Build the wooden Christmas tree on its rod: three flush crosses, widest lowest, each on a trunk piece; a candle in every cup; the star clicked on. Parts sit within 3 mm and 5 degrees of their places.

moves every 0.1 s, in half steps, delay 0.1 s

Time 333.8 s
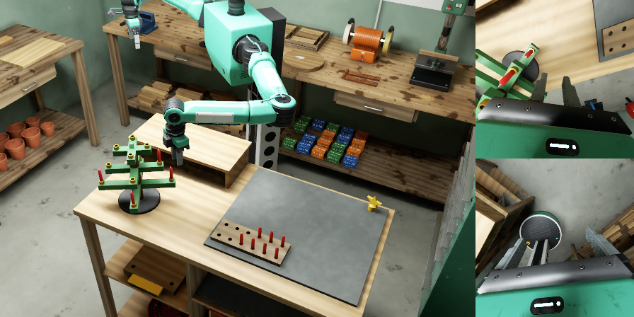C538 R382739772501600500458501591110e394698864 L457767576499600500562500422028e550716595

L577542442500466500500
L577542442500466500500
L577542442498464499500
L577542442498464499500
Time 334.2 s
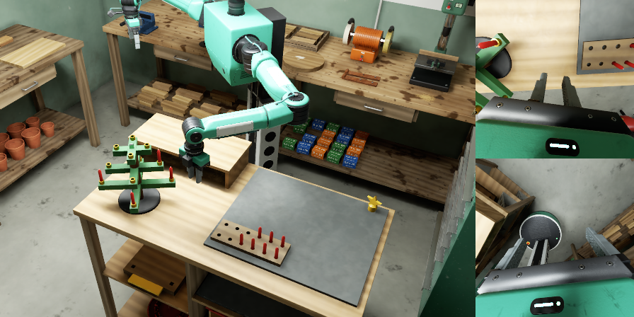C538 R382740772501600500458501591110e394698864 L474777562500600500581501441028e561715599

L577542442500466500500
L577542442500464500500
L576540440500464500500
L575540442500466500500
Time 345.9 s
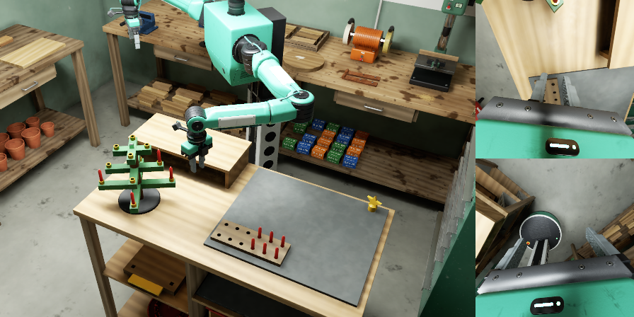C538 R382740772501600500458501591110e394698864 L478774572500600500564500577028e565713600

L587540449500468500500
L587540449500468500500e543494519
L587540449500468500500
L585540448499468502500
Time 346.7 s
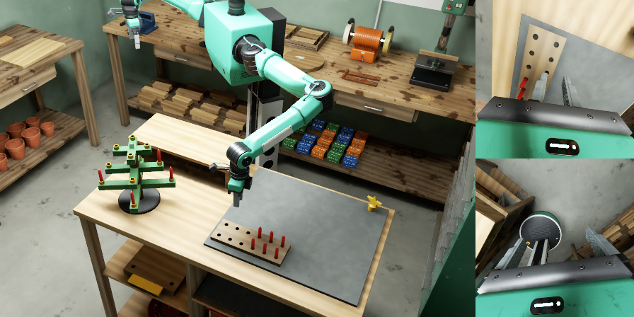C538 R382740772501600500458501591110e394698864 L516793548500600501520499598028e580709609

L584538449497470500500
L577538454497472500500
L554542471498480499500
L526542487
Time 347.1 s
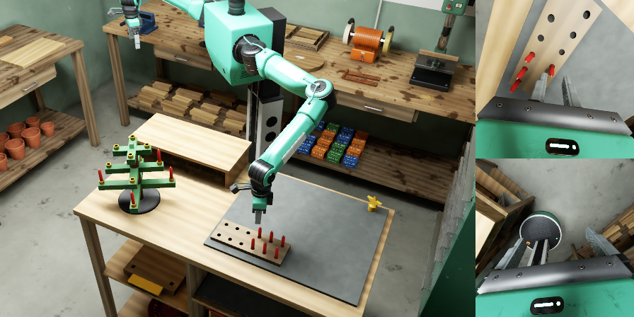C538 R383739772501600500458501591110e394698864 L530801540500600500503500600028e581709609

L507526498500498500500
hold
hold
hold
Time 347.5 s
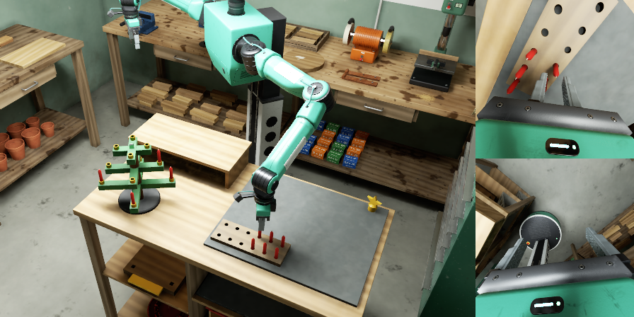C538 R382740772501600500458501591110e394698864 L531805539500600500502500600028e579710608

hold
hold
L499498504
hold
L499496504
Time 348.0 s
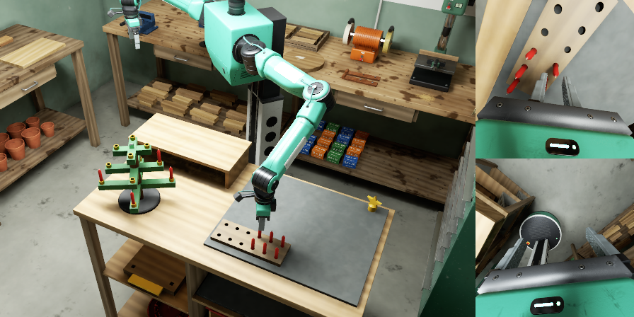C538 R382740772501600500458501591110e394698864 L530805539500600500502500600028e579710608

hold
hold
hold
L500516503
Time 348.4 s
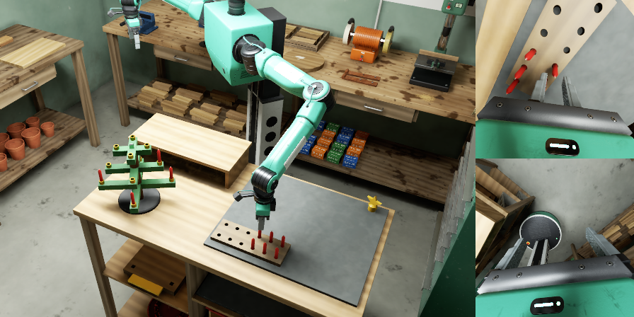C538 R382740772501600500458501591110e394698864 L530805540500600500502500600028e579710608

L500534503
L502542504
L502540501
L500534503
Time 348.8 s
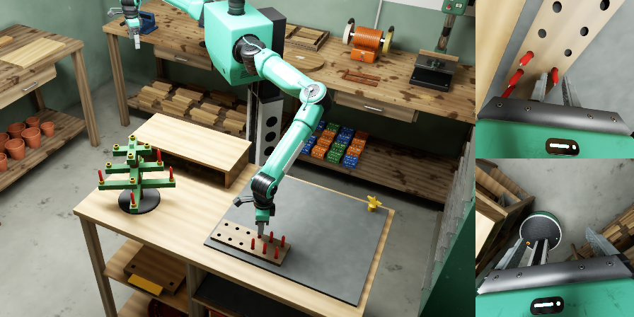C538 R382740772501600500458501591110e394698864 L530815540500600500502500600028e576711606

L502524504
L503510502
hold
hold
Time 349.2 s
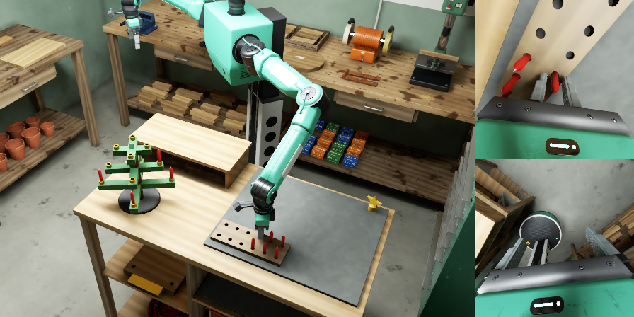C538 R382740772501600500458501591110e394698864 L530817540500600500502500600028e574712605

L500496503498500499472
hold
hold
hold
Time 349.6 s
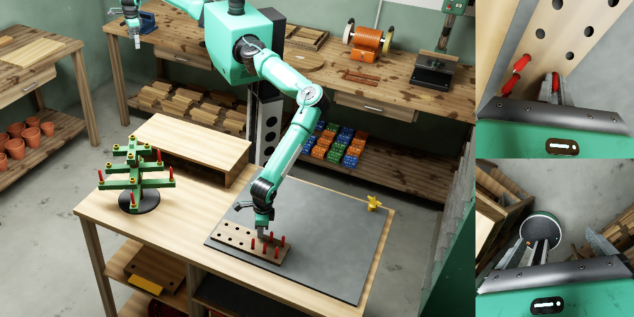C538 R382740772501600500458501591110e394698864 L530817540501600500502500600011e574712605

L500492503
L500470503
L500444503
L496426505e529494518
L485418509502500501500
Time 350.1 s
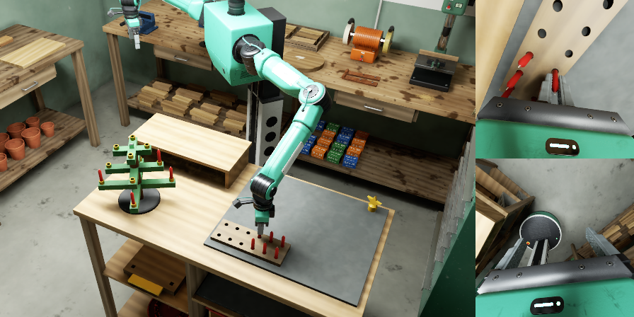C538 R382740772501600500458501591110e394698864 L530809540501600499502500600011e579710608

L461422517
L437430524
L419442530
L410450533
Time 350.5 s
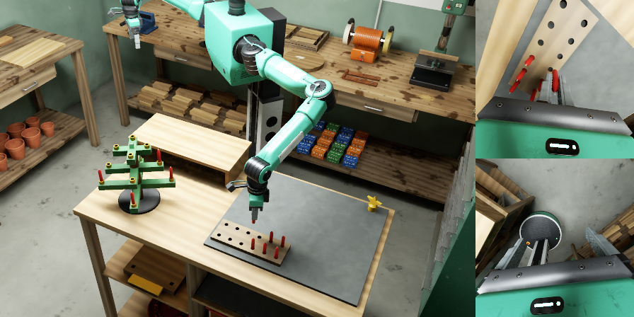C538 R382740772501600500458501591110e394698864 L517792544500600500502500600011e580710608

L406452535
L406452535
L407452536
L407452536
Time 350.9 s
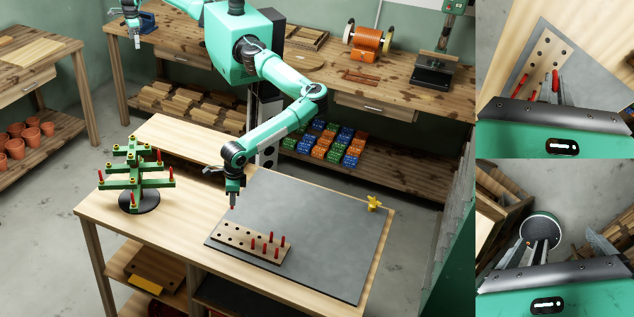C538 R382740772501600500458501591110e394698864 L499783550500600500502500600011e572712604

L404452536
L404452536
L407452536
L408452534
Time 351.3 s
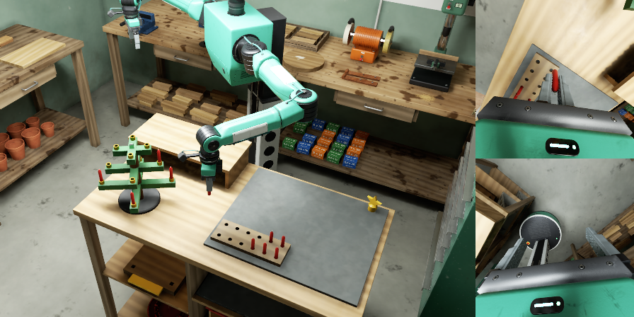C538 R382740772501600500458501591110e394698864 L476772558500600500502500600011e560715598

L408454534
Re498502499 L406452535e418502478
L407452536
L407450536
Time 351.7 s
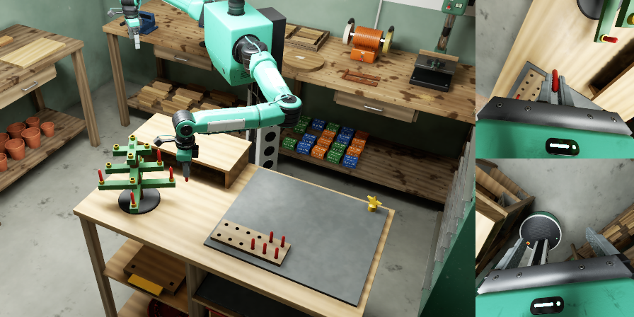C538 R382739772501600500458501591110e394698864 L457763564500600500502500600011e543716594

L407452536
L407452536
L407454536
L406452535
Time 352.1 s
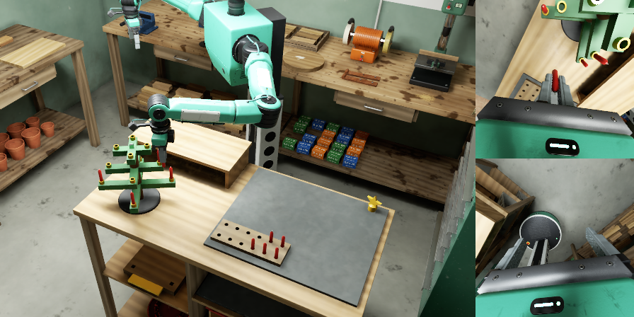C538 R382740772501600500458501591110e394698864 L437753572500600500502500600011e524715592

L407452533
L408452534
L408452534
L407454536
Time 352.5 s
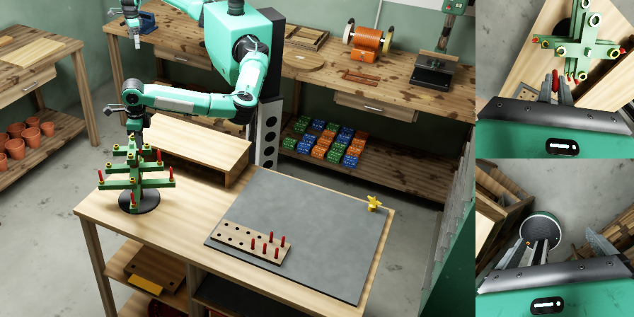C538 R382740772501600500458501591110e394698864 L416743579500600500502500600011e502711595

L407458536
L407466536
L413496532
L423534528
